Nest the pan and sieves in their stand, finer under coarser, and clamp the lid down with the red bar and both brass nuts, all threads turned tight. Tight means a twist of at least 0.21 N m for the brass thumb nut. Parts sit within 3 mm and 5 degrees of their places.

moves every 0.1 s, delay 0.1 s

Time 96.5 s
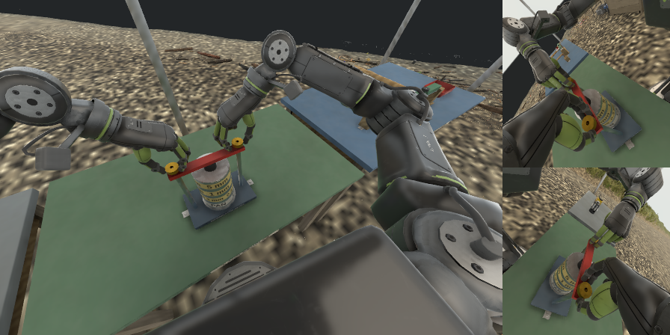C552 R490578336500600500408500462029t516527623i523571625m506571623r490540564l479539558e579554330 L452578313498600503408499461024t515474624i523434625m507435625r490457556l478458551e377531251 E478552

R498494498500502500500t504534485i498482495m500485495r500500497 L500499499500502500500t501485496i499506498m499507497
R498495498500503500500t504536483i497480494m499482494l500500498 L500500498500503500500
R499495498500507501500t504538482i497480494m499482494r500500497l500500498 L500499498500507500500t501486497m500507498
R499495498501522500500t504537483l500500498 L499499499498522499500t501485496
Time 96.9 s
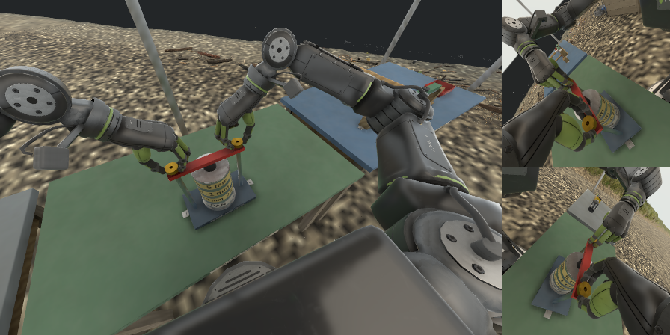C552 R490577336500600500407500464023t516529623i524567624m506567623r490540561l479539555e579553330 L452578313498600503407499464024t515474624i523435625m506435625r490457556l478458551e377531251 E478552

R499496498501537500500t504532486i498483495m500486495r500501497l500501498 L499500500497537499500t501483495i499507498m500508497e512514527
R499496498500544500500t503526490i499487496m500489496l500501498 L499500500498545499500
R499496498500546501500t502521493i499490497m500492497r500501498 L499500499499546500500t501484496
R499497498500546501500t502516495i499492498m501494498r500501498l500501499 L499500499500546501500i499508498e526504534
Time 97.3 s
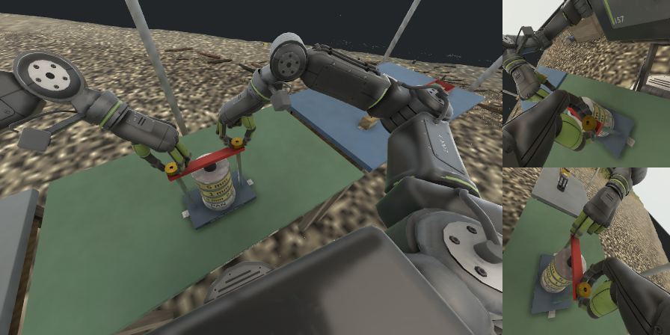C552 R490577336501600500400501509023t515529624i523567625m505566624r490541558l479540552e585550327 L452578313500600500400500510024t515473624i523434625m506435625r490457556l478458551e381537261 E478552

R499497498500546500500t502513496i499494498m501495498l500501499 L499500500500546501500
R499497499500546500500t502511497i499495499m500496499r500501499e479483509 L499500500500546500500
R498497499500547500500t502510498i499495499r499502499 L499500499500545500500
R499497499500547500500t502514496i499494499m500494498 L499500499501546501500e531493524
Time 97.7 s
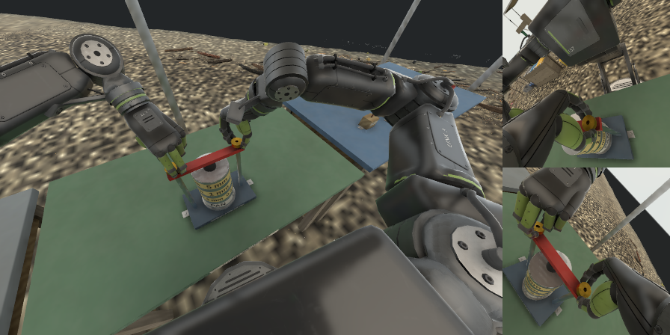C552 R490577336500600500428500569025t515528624i524567625m506567625r490542556l478541551e582545329 L452577313501600500429501570024t516473624i524434625m506435625r490457556l478458551e393538274 E478552

R499497499500543499500t502513497r500501500 L499500500501542501500t499489497i499506499m500506498e528481517
R499497499500526499500t501505499i500498500m500498500r500499500 L499500499500525501500t500496499i500502499m500502499e517482508
R499498499500504499500t500499500i500501500m500501500r501499500 L499499499500503501500t500501500i500499500m500499500e504489500
R500498499499477499500t501497500i500504500m500503500 L499499499501476500500t500503500i500497500m500497500e487495490
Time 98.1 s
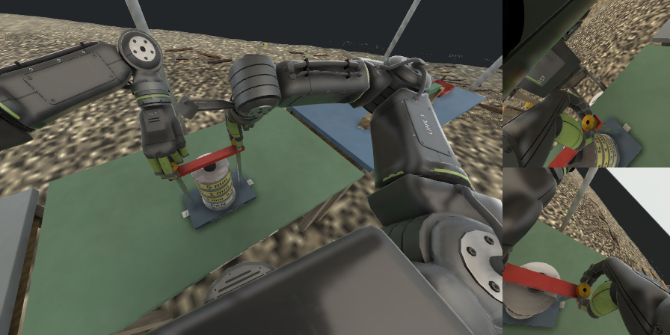C552 R490577336499600500476500597025t515527624i524567625m506567625r490543556l478541551e568540333 L452578313500600500476500597025t516473624i524433625m506434625r490457556l478458551e403534281 E478552

R500499499499456499500t500495500i500506500m500506500 L499499499501456500500t500505500i500495500m500495500e473496479
R501499499500449500500t500492500i500507500m500508500r500499504l500499504 L498499499500449500500t500509500i500492500m500491500r500500503l500501504
R501499499500448501500m500505500l500499503 L499498499500448499500t499507500i500494500r500501503l500501503e467496468
R500500499500450501500t500496500r499498507l501498506 L499497498501450499500t499504500m500496500r500502507l501502506
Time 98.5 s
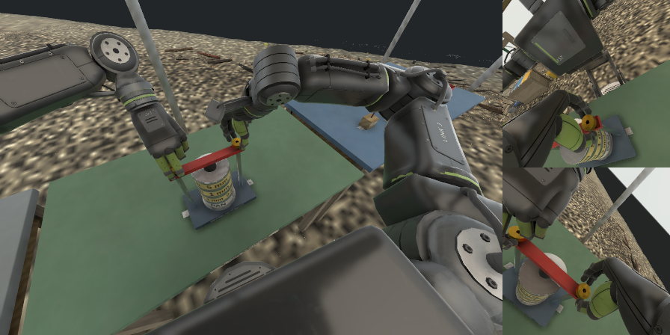C552 R490576336500600500431500573037t515522624i524573625m506573625r491542557l478541552e581544329 L451578313499600500431500572036t516478624i524428625m506428625r490458556l478459551e395532274 E478552

R500500499500451500500l500500503 L499497498501451499500r500501504l500500503e472491463
R500500500500452500500r500500504l500500503 L499498498501452499500r500501503l500500503
R500500500500451501500r500500502l500500502 L499499498500451499500r500500502l500500502e481485463
R500499500500451501500r500500502 L500499499500451499500r500500502
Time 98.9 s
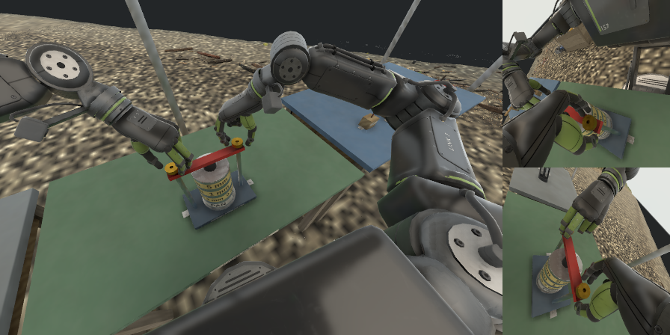C552 R490576336501600500400501508043t515518624i524575625m506576625r490540563l478540557e585549328 L451577313499600500400499508044t515483624i524424625m506424625r490459562l478460557e383528259 E478552

R500499499500454500500r500500502 L501498499501454499500r500500502
R500500499500456500500l501500501 L501498498501457499500r500500502l501500501e503467475
R500499499500460500500 L501498498500460499500r500500502
R500499500501464500500 L501498499500464499500
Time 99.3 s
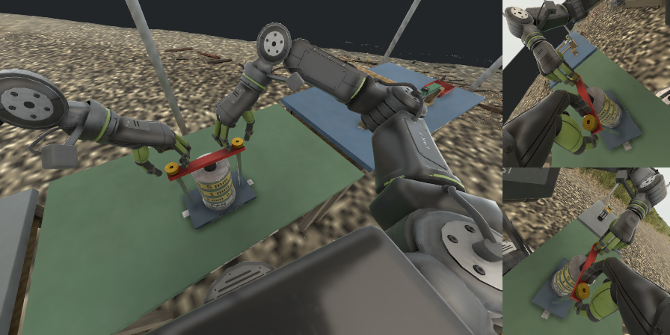C552 R490576336500600500418500443043t515518624i524575625m506576625r490540566l478539559e575553332 L451577313500600500418500443044t515483624i524424625m506424625r490459564l478460558e380517246 E478552

R500499500501466500500 L502499499500466500500l500501501e525458492
R500499499500466500500 L501499499500466500500
R500500499500466500500e471492505 L501499499500466500500e524473502
R500500499500466500500e475482504 L501499499500466499500e512492511
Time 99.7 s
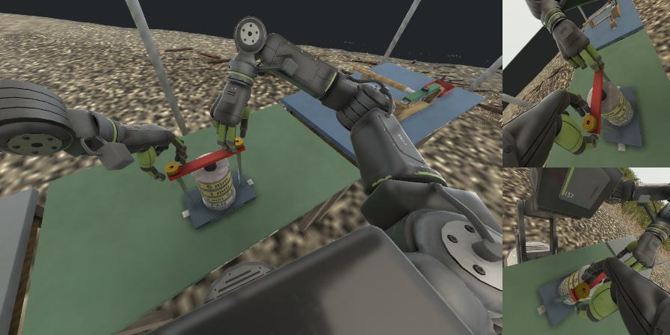C552 R490576336500600500458500409043t515518624i524575625m506576625r490540566l479540559e561553336 L452577313500600500457500409044t515483624i524424625m506424625r490459566l479461559e390500242 E478552

R499499500501465500500e475475502 L501499500500463499500e507503519
R499499499501460500500e473469500 L500498500500458499500e515500526
R500499499501454500500e471455496 L501499499500454500500
R500499499500451500500e469444490 L502499499500451500500
